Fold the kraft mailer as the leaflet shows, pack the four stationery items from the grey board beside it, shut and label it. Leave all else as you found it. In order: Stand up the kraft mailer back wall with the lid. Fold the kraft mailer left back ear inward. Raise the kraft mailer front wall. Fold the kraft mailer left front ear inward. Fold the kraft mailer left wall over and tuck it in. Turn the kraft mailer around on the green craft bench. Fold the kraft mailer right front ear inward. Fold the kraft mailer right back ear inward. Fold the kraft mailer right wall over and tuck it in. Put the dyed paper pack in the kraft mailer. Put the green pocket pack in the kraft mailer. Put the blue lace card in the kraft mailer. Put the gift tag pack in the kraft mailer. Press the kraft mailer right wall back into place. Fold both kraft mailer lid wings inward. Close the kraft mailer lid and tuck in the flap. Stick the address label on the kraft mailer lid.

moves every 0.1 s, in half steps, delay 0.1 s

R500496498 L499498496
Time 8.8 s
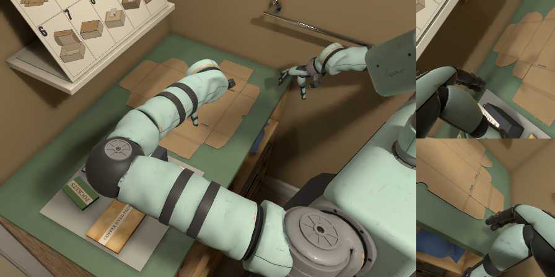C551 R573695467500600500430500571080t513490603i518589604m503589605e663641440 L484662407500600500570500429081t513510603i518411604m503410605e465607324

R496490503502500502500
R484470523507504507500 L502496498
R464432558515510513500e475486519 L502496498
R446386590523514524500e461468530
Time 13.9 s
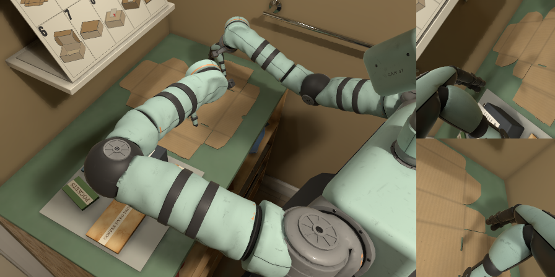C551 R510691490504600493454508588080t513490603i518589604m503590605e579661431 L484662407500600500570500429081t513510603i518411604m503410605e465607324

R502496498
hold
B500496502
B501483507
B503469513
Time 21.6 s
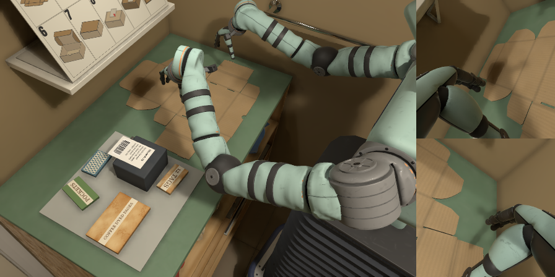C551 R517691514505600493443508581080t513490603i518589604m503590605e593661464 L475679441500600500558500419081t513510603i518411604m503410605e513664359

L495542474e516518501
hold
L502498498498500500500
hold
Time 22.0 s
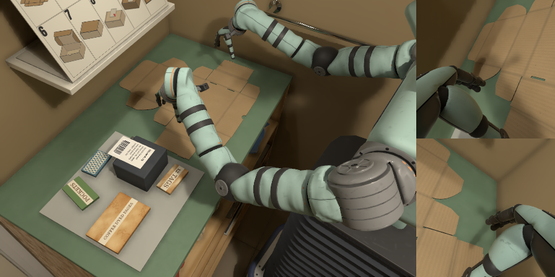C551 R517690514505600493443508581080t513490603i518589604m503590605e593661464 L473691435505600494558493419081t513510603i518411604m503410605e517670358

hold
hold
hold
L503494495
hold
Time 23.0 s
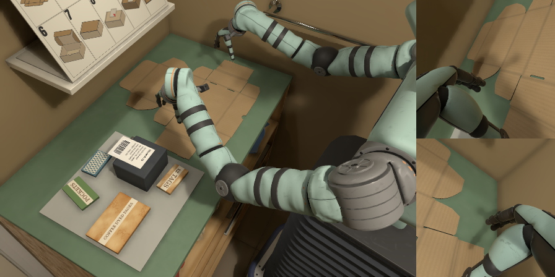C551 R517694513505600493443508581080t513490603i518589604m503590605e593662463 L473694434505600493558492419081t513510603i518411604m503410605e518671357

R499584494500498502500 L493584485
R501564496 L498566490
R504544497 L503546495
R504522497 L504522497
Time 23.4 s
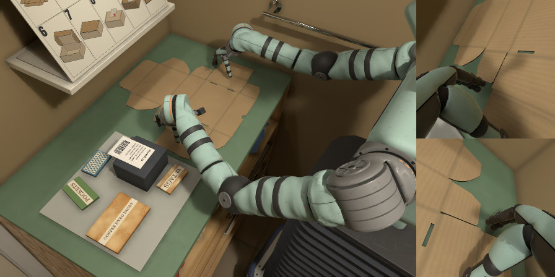C551 R516711513505600493442509581080t513490603i518589604m503590605e593664462 L471711432505600494558492419081t513510603i518411604m503410605e520676353

hold
hold
L500502500
L502502500
R509502494 L515500493
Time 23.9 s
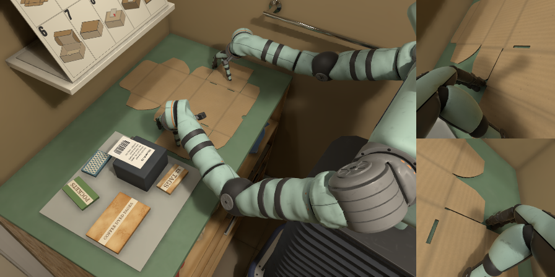C551 R516715512504600494441507581080t513490603i518589604m503590605e593664461 L471715432504600495558493419081t513510603i518411604m503410605e520676352

R516500489 L532498486m501501501
R525500483m500498501 L546498477
R532498478m500496502 L556498471m501504501
R538498474m500495502 L563498468e523530463
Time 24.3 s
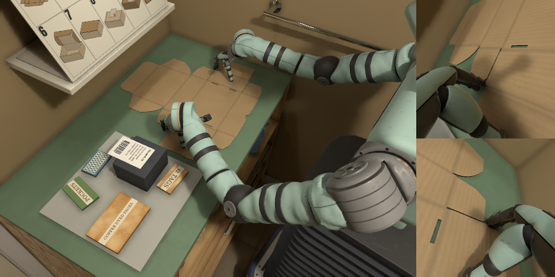C551 R518715511504600494441507581080t513490603i518589604m504593604e597669460 L477715429504600495559494419081t513510603i518410604m504408605e524681349

R539500472 L567498465498498498500m500504501e516526456
R536500473m499495501 L566500463e520526457
R534500473 L564500461i500501501
R531500470 L562500460
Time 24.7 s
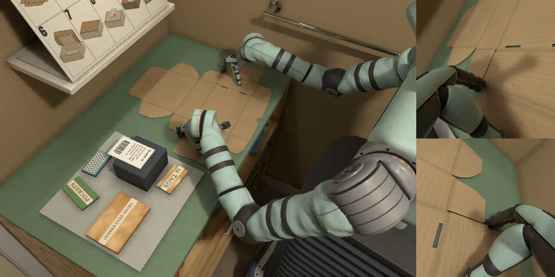C551 R525715505504600494441507581080t513490603i518589604m504591606e605678457 L490715422504600495559494420081t513510603i518410604m504410605e529688339

R530500468e526524485 L563500457
R530500466m500496500e529520494 L562500453
R530500464e532516498 L560500454
R526500465m500497500e527516491 L556500455
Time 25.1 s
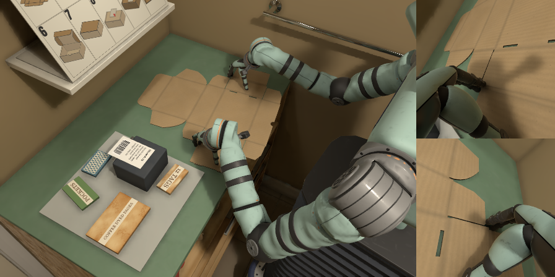C551 R532715499504600494441507581080t513490603i518589604m503589606e611684454 L503715413504600495559494420081t513510603i518412605m503411606e538694330

R524500465m500498500e519518484 L553500457i500498499
R520500466m500499500 L547500460m500501500
R518500468 L544500463
R517500472m500499500 L538500466i501497499
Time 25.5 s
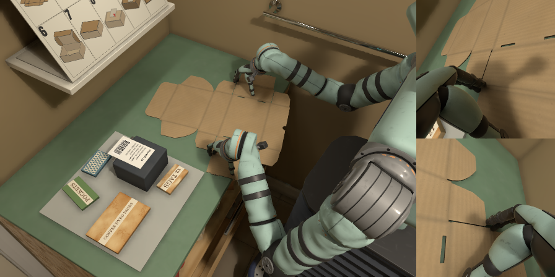C551 R537715491504600494441507581080t513489603i518590604m503588605e616688451 L515715404504600495559494420081t513511603i518413605m503411606e546697322

R514500479e514506497 L529500472i501496499
R508500486m500499501e509500504 L517500484
Rm500500501 L507500495
hold
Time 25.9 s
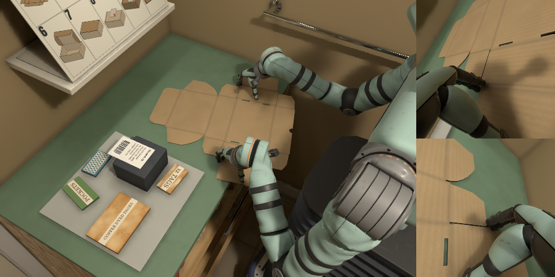C551 R539715487504600494441507581080t513489603i517590604m503589605e619690449 L521715398504600495559493420081t513511603i518410604m503410605e551698317

Ri501498501
R502500500
R500494500 L500492498m501502500
R498488500m501500500 L498486498i500501500
R498482502 L496480499m500501500
R501480496500498500500i499501500m500501500 L495474497502502500500t500498501i499507502m500503500
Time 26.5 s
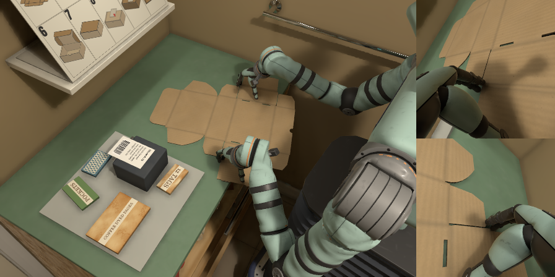C551 R539714487504600493441508581080t513489603i518588605m503589606e619689449 L520714398505600494559493420081t513511603i518410604m504412605e551698318

R513484461502484502500 L498458500507506497500t500492501i499511501m500508500
R524490424502468502500 L494448503515510493500t500488501i500516501m500512500
R531494408502462502500 L481462508532518488500t500489501i500512500m500512500
R533494404501460504500 L468486512545526481500t500491500i500512500m500512500
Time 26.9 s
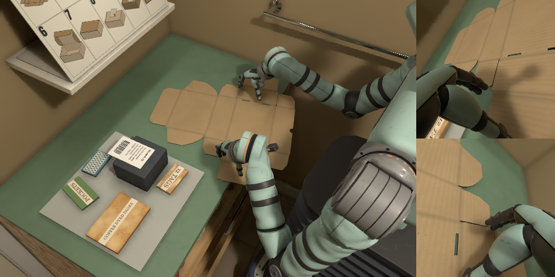C551 R541711479504600495432506573080t513489603i517588605m504590606e622692446 L519706399507600500555496417071t513505604i518422605m504419605e549698319

R531494405500460502500e552516482 L460496514551528478500t500495499i500512500m500512500
R531494407500460502500e546512487 L456498513553528480500t500497498i500512500m500512500e486492470
R531494407500460502500 L456500515553528480500t500492499i500512500m500512500e488494488
R532496410500462502500 L458502516553526480500t500489500i500512500m500512500e483496507
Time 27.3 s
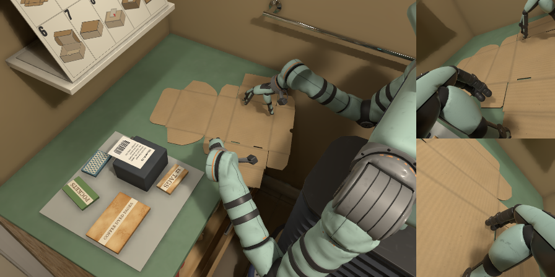C551 R547710459503600498413503550080t513489603i517588605m503590606e634696441 L512704403526592531538520410046t513495605i518437605m504435605e544695311

R528500421500466502500 L456500515553526480500t500488500i500511500m500512500e479496526
R522510437498472502500 L456500517553528478500t500489500i500506500m500505500e470494546
R513522463498484500500 L459502518553528478500t500489500i500504500m500505500e461488564
R506530487 L463500517549524480500t500489500m500504500
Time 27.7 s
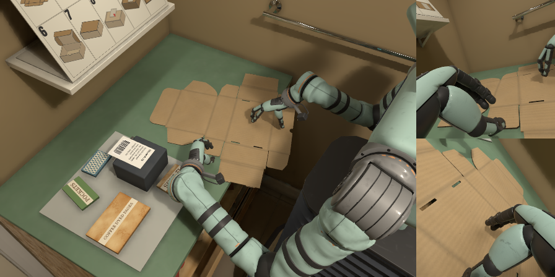C551 R553711442501600500404501527080t513489603i517588605m503590606e642697438 L503704408549568555525549417020t513482605i518450606m504448605e539694316

R504520499 L478498512530514488500t500497499i500503499m500502499
R504506499 Lt501488496i499509496m500506498
Lt500496500i500499500m500501500
Rm500499500 Lt500494499i500502500m500501500
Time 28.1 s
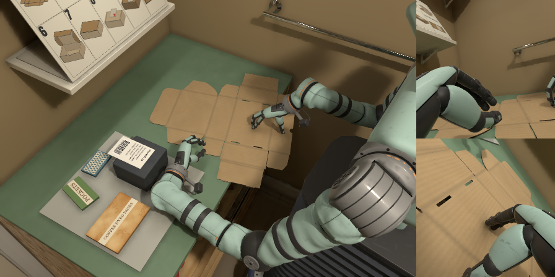C551 R553715440501600500403501525080t513489603i517588605m504590605e644697438 L498704411561548562521566428009t513474604i518453605m504451605e533691326

Lt501488495i500506497m500503498
L500498500t499502501i500498501m500499501
L500498500t500498500i500501500m500501500
Rm500498501 L500498500t500505502i500496501m500497501
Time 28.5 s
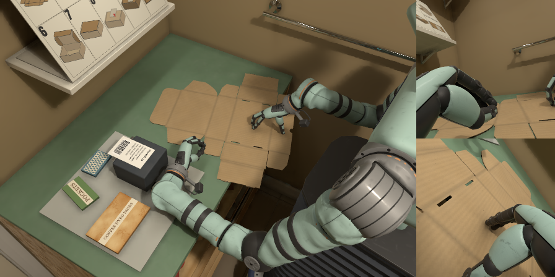C551 R553715440501600500403501525080t513489603i517588605m503591605e644697438 L498704411561549562521565428000t513465602i518456604m504454604e533691326

hold
Lm500498501
Rm500497501
hold
R504504499505500507500
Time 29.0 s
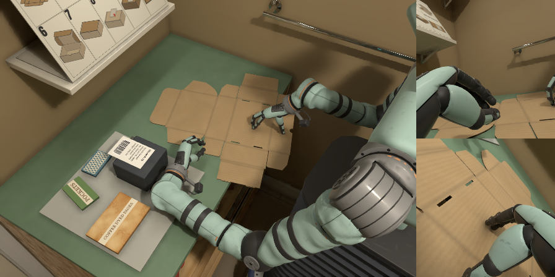C551 R553715440501600499403501525080t513489603i517588605m503591605e644697438 L498704411561549562521565427005t513470604i518452605m504451605e532691326

R506510499512500522500
R510512498518500531500m501497501
R511512496521500537500
R507512497522500539500
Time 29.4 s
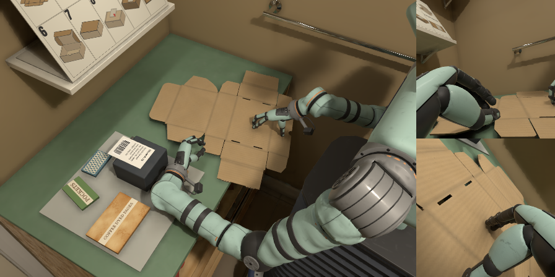C551 R554717440483598510405481524080t513489603i517588605m504589606e653697438 L498704411561549562521565427005t513470604i518452605m504451605e532691326

R506514497521500537500m500499500
R506514499519500537500
R504514499520500539500
R502514500522500539500
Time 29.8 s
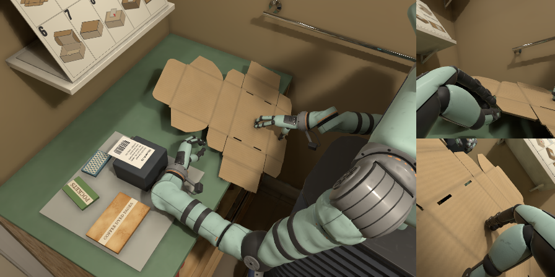C551 R554718440456586525415451519080t513489603i517588605m504589605e666695432 L498704411561549562521565427005t513470604i518452605m504451605e532691326

R500514500522500539500t499502501
R502514500517498527500 L506498521502500502500
R502510498508498511500m499500500 L517496558505498503500
L523496579
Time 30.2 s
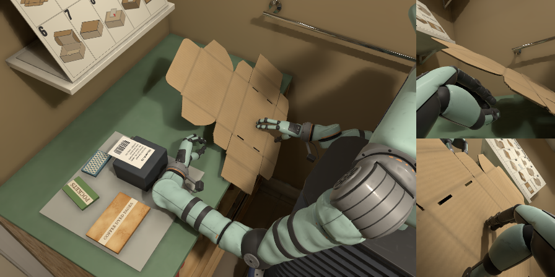C551 R554720440437570535429431510080t512489603i517588605m503590605e669696412 L499704414561549563521567428005t513470604i518452605m504451605e532691327

L521496575e495492538
L517498566e492490532
Rt501502501 L516498560e497490539
R496496503497502493500 L511496547e500492533
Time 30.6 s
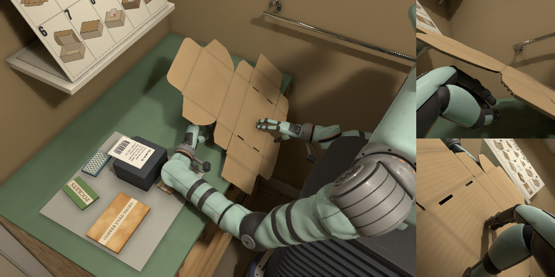C551 R554720440437569535429430510080t512490603i517588605m503590605e669696410 L503704428560548563521567429005t513470604i518452605m504451605e532690337

R497492505488502478500 L506496521e501496514
R497490505483500467500
R498492502481500463500m500499501
R498492502481500463500 L500498500
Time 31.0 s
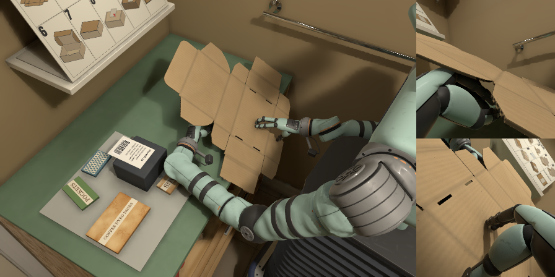C551 R554719440450582529418445516080t513490603i517588605m504590605e669695426 L504703434560548564521567429005t513470604i518452605m504451605e532689341

R496492503480500461500
R494494503480500461500t500499500e445504541
R493498503480500459500m499497502
R493502505480500459500m500496502 Li500499501
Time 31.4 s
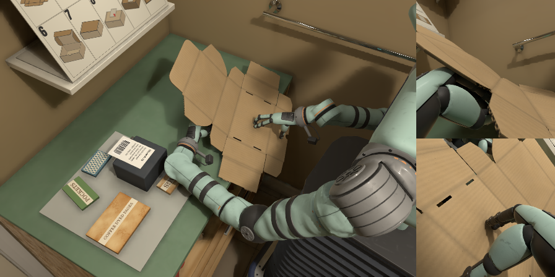C551 R554717440473595516407470522080t513490604i517588605m503591604e661696437 L504703434560548564521567429005t513470604i518452605m504451605e532689342

R493502503480500459500
R493502503480500457500m500495502 L506492499504502511500
R494502503482500457500 L519484494510508531500e497502486
R498504502485500466500 L529480492512514542500i501499500e490500480
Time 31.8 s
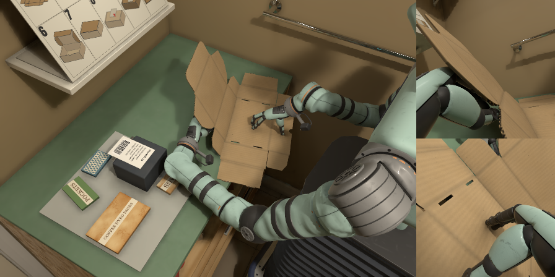C551 R553715440499600502403499524080t513489603i517588605m503591604e647697439 L505703434558551564516570430006t513470604i517452606m504451605e532689341

R500510500492500479500m501495503 L531480494511520545500
L534484496506522544500
L533486494504520544500
Rm501495504 L526490495502516534500i500501500
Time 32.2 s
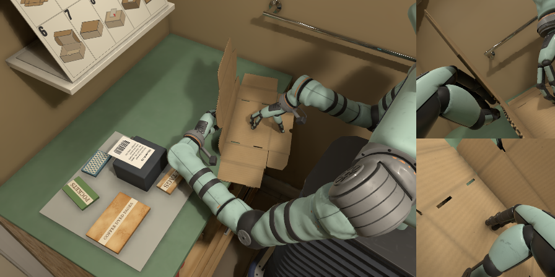C551 R553714440508600499403508524080t513490603i517588605m503590604e639697438 L511700433547564560481574435006t513470604i518450606m504451605e531689338

L514496497501508516500i500502499
Rm502494504 L504498499
Rm502494503
hold
L508496498498504511500
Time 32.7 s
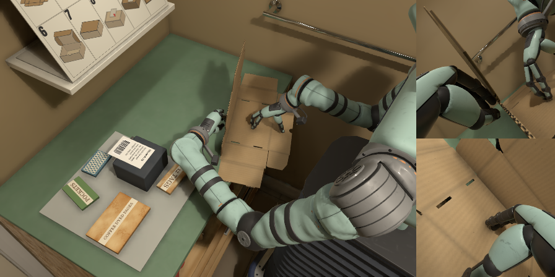C551 R553714440507600499403507524080t513490603i517588605m503590606e639697438 L514699432542569559470572437006t513470604i518452605m504451605e530689337

L522496498497508529500
L534496498496510544500
Rm502494502 L538498497495510548500
L536502497493512548500
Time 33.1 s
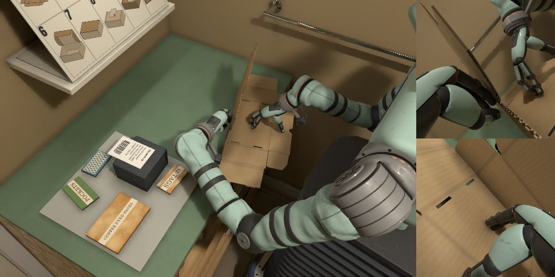C551 R553714440507600499403507525080t513490603i517588605m503590605e639697438 L517699432530577556453563438005t513470604i518453605m504451605e530689335

L535506499493514546500
R504518499 L535510501490518545500i500499501
L533514504488518543500i500498501
Rm503494503 L523512504492514534500
